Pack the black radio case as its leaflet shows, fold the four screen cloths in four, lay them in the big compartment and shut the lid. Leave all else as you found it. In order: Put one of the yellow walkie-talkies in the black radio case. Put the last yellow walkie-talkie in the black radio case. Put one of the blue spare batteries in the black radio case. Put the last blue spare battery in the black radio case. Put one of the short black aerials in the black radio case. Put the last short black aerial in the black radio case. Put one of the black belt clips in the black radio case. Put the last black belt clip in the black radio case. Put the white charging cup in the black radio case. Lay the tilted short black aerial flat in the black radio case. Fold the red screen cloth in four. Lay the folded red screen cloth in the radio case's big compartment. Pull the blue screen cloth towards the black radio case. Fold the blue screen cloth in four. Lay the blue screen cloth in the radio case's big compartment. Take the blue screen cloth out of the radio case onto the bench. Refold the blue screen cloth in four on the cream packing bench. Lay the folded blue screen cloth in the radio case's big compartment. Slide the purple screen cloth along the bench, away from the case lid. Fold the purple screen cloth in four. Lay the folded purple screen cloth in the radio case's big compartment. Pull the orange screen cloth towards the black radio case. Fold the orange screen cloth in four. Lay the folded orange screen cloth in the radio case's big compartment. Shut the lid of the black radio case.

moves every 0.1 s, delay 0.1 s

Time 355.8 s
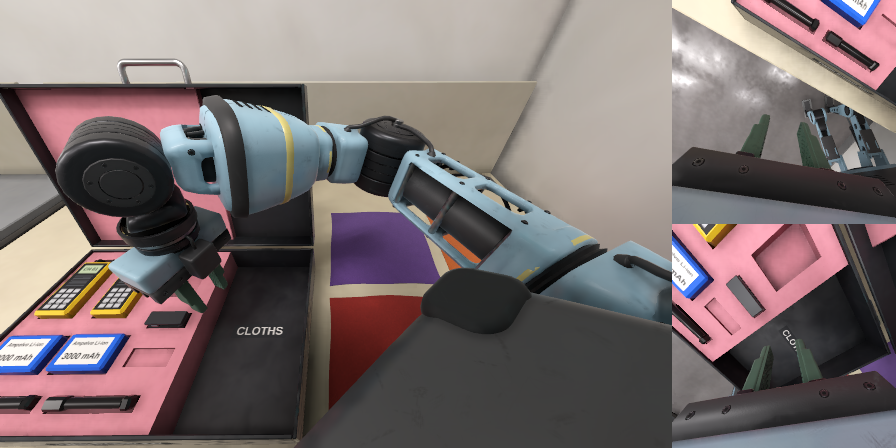C542 R455578295500600500543500590032e522539332 L406570228500600500597500526040e380538159 E460542

R533494506500518499503e530490512
R532496509500518499500e533484511
R531498512500518499500e532488509
R530499513500518500500
R530499514500518500500
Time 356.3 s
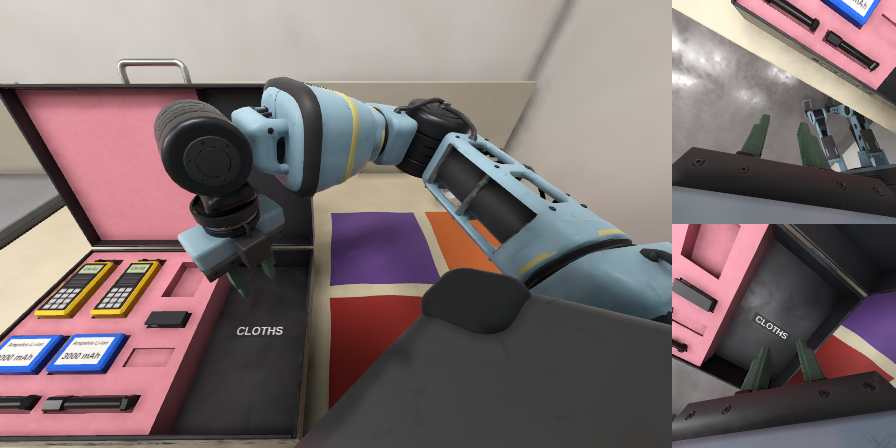C542 R473576300500600500571500570035e539535338 L406570228500600500597500526040e380538159 E460542

R530499514499518499500
R530499514499518499500
R530500514500518500500
R530499514501518500500
R530499513500518499500e534498500
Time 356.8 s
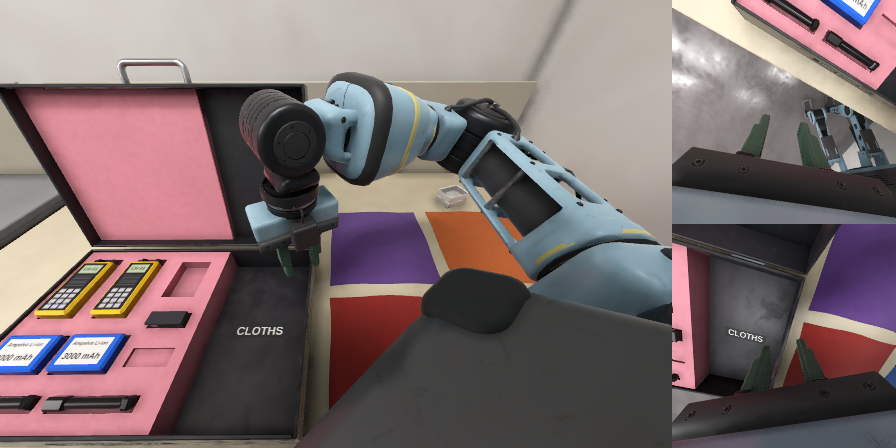C542 R489576307500600500591500542035e558536340 L406570228500600500597500526040e380538159 E460542

R530499513500518499500e536498498
R530499514500518500500e535501496
R530499514500518500500e536501494
R530499514500519500500
R530499514500519500500
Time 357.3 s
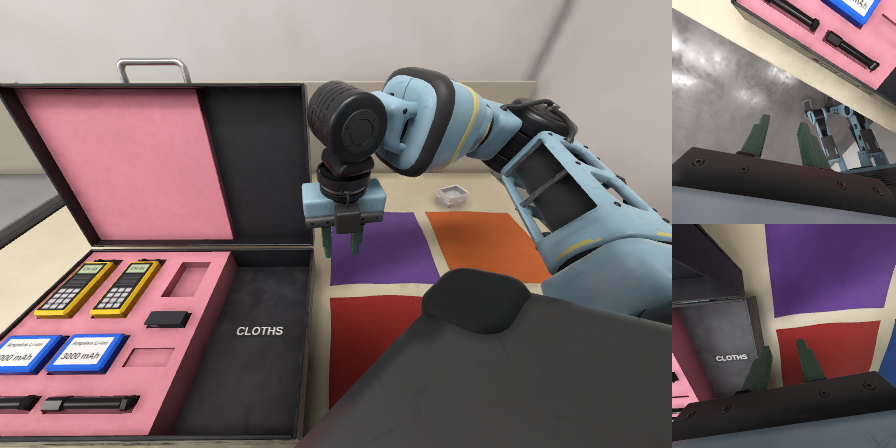C542 R506575315500600500600500508035e578535337 L406570228500600500597500526040e380538159 E460542

R530499514500518499500
R530500513500518499500
R530500513500518500500
R530501512500518500500
R531501512500518499500
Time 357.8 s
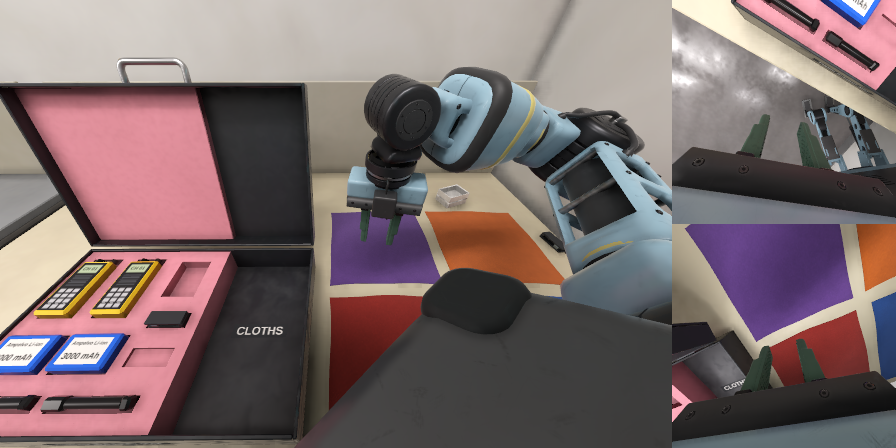C542 R522575322500600500597500474035e597538330 L406570228500600500597500526040e380538159 E460542

R531501512500518499500
R530501512500518500500
R530502512501518500500
R531502512501518499500
R531501511500518499500
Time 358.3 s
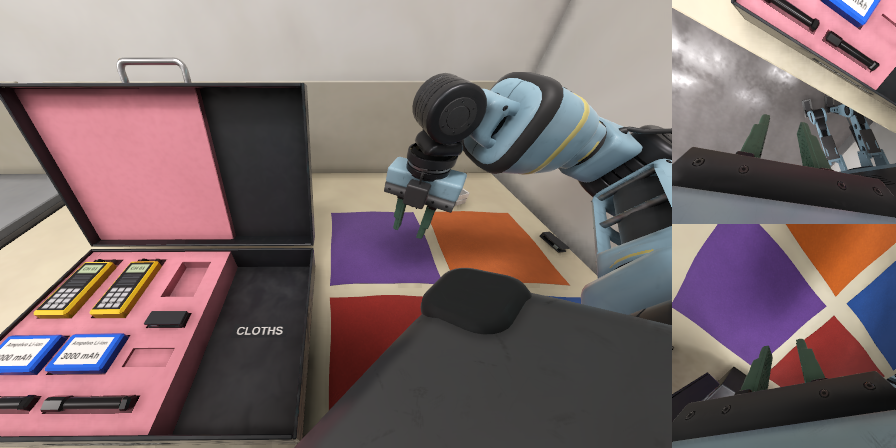C542 R538576328500600500582500443035e613541320 L406570228500600500597500526040e380538159 E460542

R530501512500519500500
R530501512500519500500
R531501512500518500500
R531501511501518499500
R530501511501518499500
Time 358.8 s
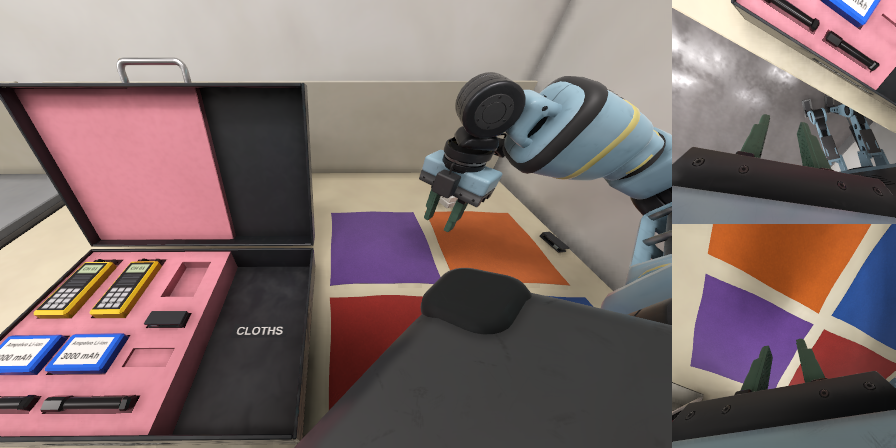C542 R555576335500600500558500418035e624543308 L406570228500600500597500526040e380538159 E460542

R530501512500518500500
R531501512500518500500e513506482
R531502512500518500500e511505482
R530502512501518500500e510504483
R531502511500518499500e509500483
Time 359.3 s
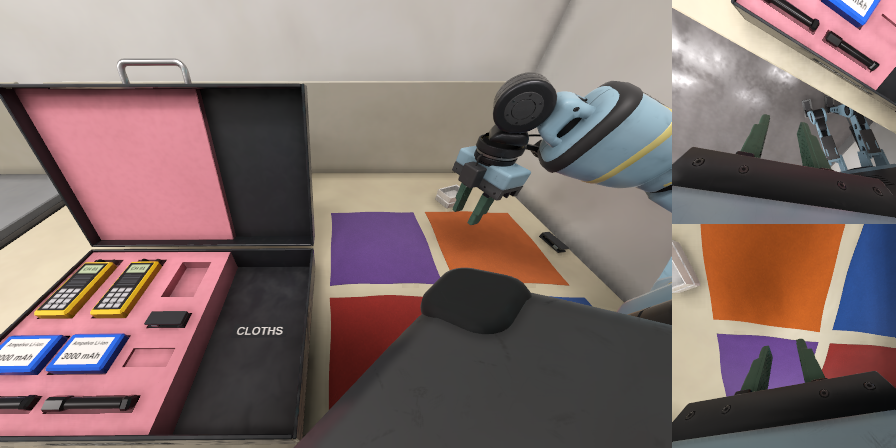C542 R571578341500600500527500404035e631545297 L406570228500600500597500526040e380538159 E460542

R531501511500518499500e508495484
R530501511501518500500e507490484
R530501511501518500500e508486482
R530502509501518500500e506487484
R529503505500519500500e506495485
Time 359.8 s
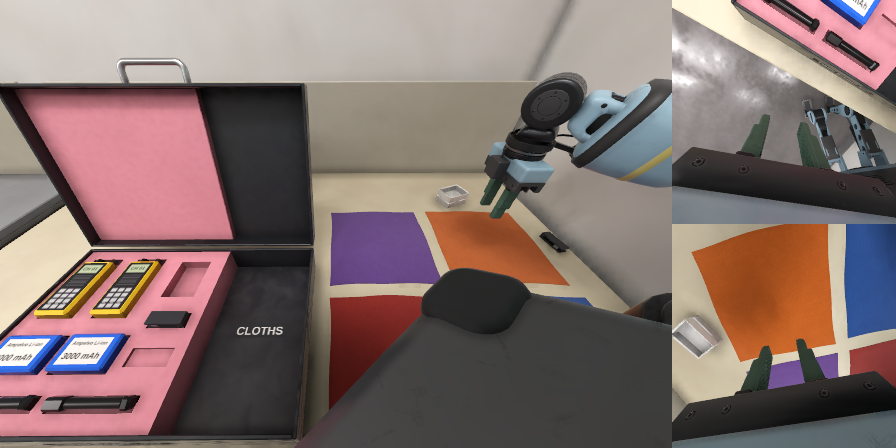C542 R588578347500600500492500400035e635540288 L406570228500600500597500526040e380538159 E460542

R529505502500518500500
R529506501501518499500
R528506501501518499500
R528505500500518500500
R528505501500518500503
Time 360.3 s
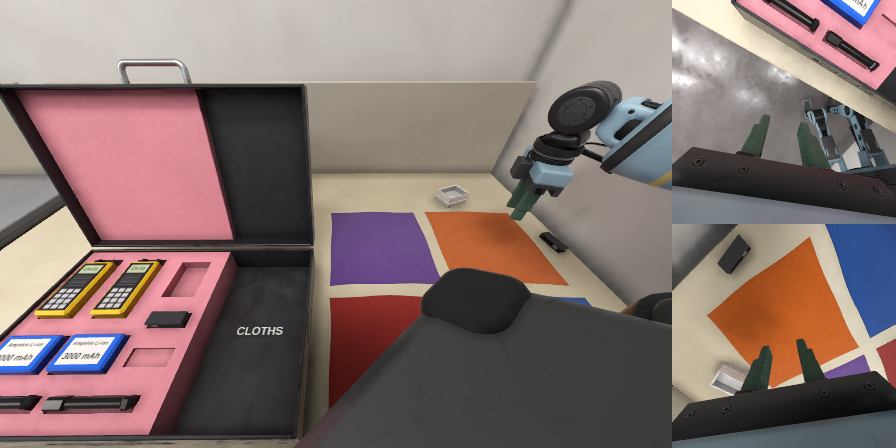C542 R603582348500600500459500409035e638539280 L406570228500600500597500526040e380538159 E460542

R528506501500518500500
R528506500500518500500e503503489
R528506500501518500500
R529505501501519500500
R529505501500519499500
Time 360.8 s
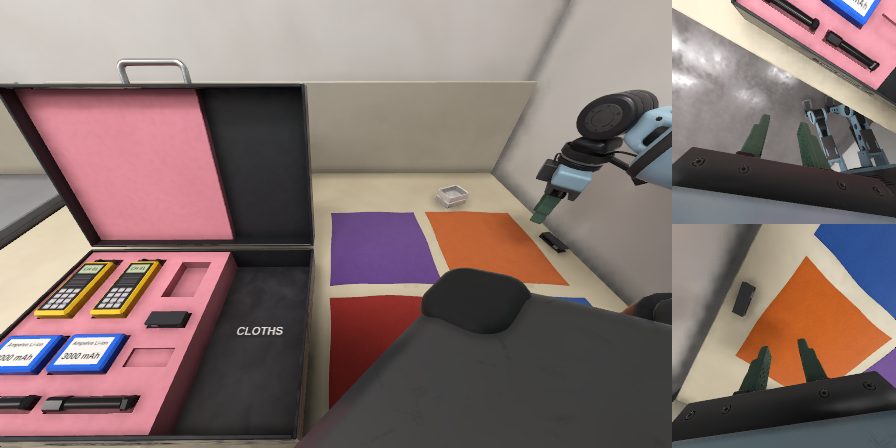C542 R619585348500600500430500428038e639539274 L406570228500600500597500526040e380538159 E460542

R528506500500518499500
R528506500501518500500
R527507501501518500500
R523512500500516500500
R519517500500514500500
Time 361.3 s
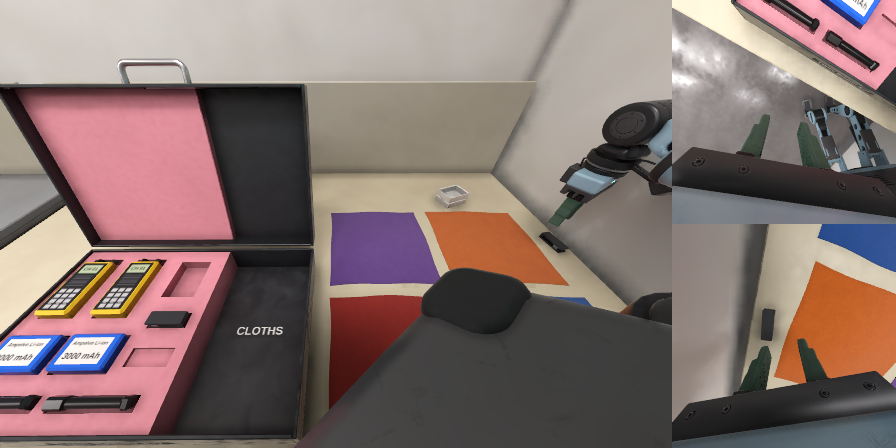C542 R633589349500600500410500456038e640539272 L406570228500600500597500526040e380538159 E460542

R514518500500511499500e500506500
R509515501501508499500
R503508500501505500500
R501502500
hold
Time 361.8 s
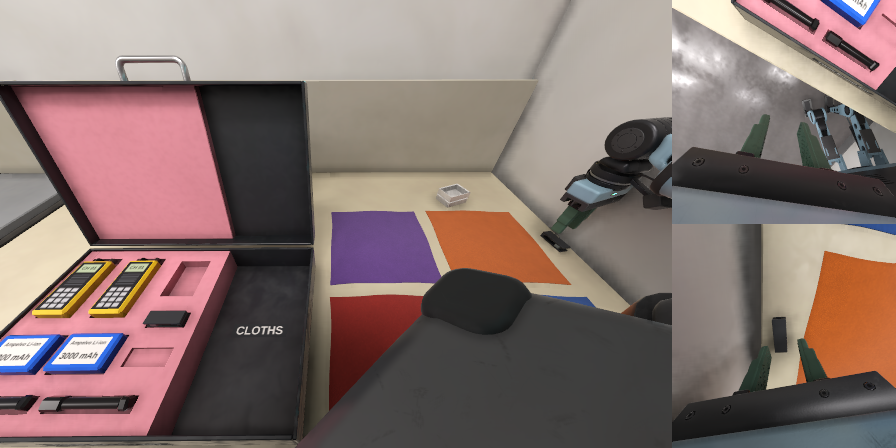C542 R638595349500600500405501468038e640540271 L406569228500600500597500526040e380538159 E460542

hold
R500503500
R501506500
R502508500
R503510500500500500497
R503512500
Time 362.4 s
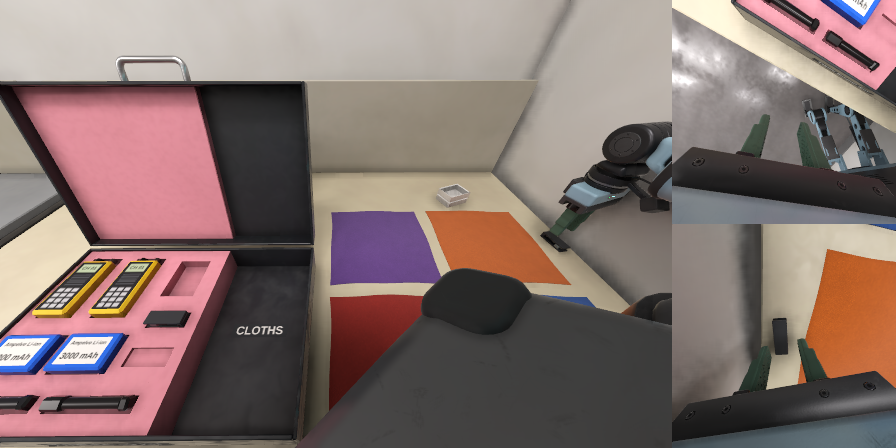C542 R638597349501600500405501468037e640540271 L406569228500600500597500526040e380538159 E460542

R502512500499501500500
R501512500
R501511500
R501508499
R500505500
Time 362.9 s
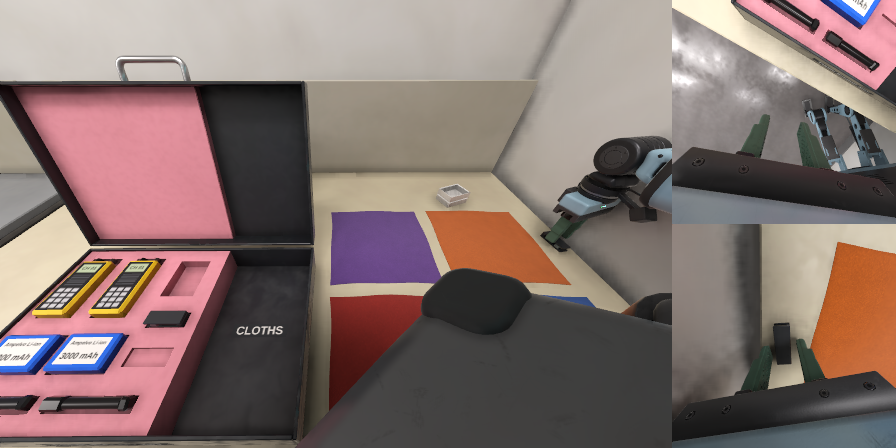C542 R639604349501600499405500469035e640541272 L406569228500600500597500526040e380538159 E460542

R500503500
hold
hold
hold
R500501500
R500502500
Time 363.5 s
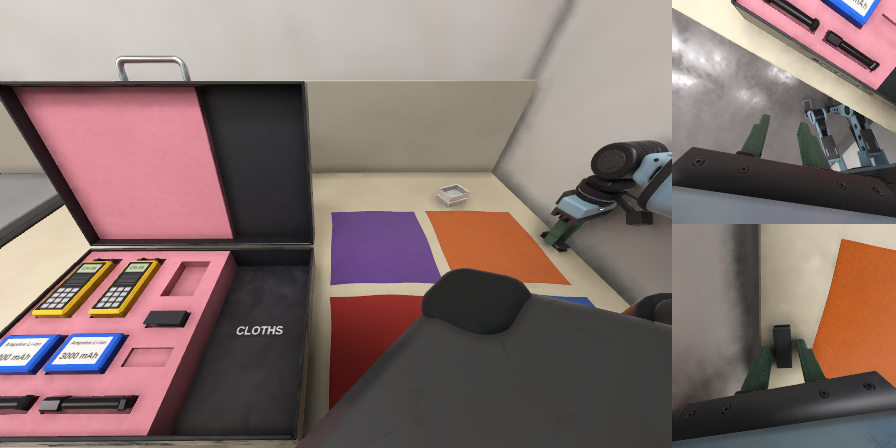C542 R639605349501600499405500469035e640541272 L406569228500600500597500526040e380538159 E460542

R500503500
R500503500
R500503500
R500503500
R500504500
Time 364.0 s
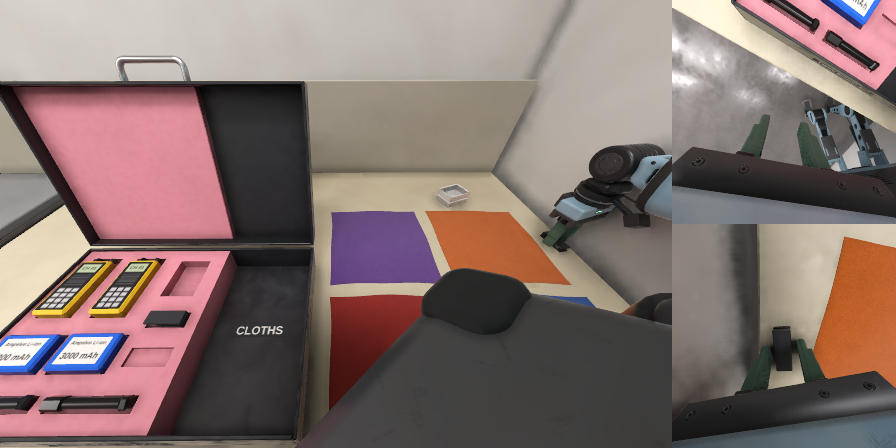C542 R639606349501600499405500469035e640541272 L406569228500600500597500526040e380538159 E460542

R500504500
R500504500
R500500500
hold
hold
hold
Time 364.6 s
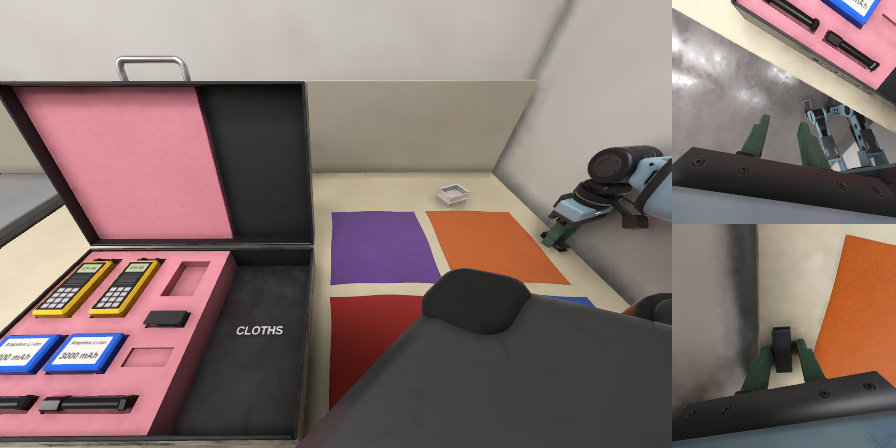C542 R639607349501600499405500469035e640541272 L406569228500600500597500526040e380538159 E460542

hold
hold
R500499500
R500497500
hold
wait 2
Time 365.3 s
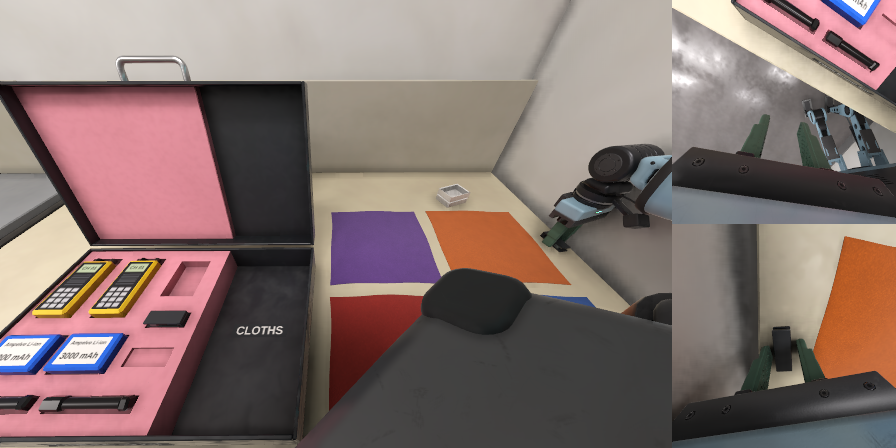C542 R639606349501600499405500469035e640541272 L406569228500600500597500526040e380538159 E460542

R500500500500500501465
hold
hold
hold
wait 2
R498491500501498499500
